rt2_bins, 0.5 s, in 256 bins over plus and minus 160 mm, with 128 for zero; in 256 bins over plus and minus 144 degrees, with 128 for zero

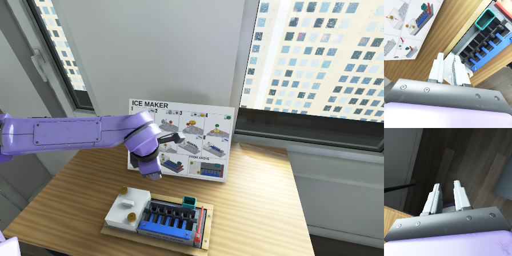R 309 -549 233, 23 -29 -93, -78 -62 0, 27. L 425 255 183, 23 7 -97, -80 -55 -23, 20. Base. Camera 131 29 641, 73 27 -63, 34 -94 0

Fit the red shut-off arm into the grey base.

0 128 128 128 128 128 128 181 134 166 145 120 125 156 200 128 128 128
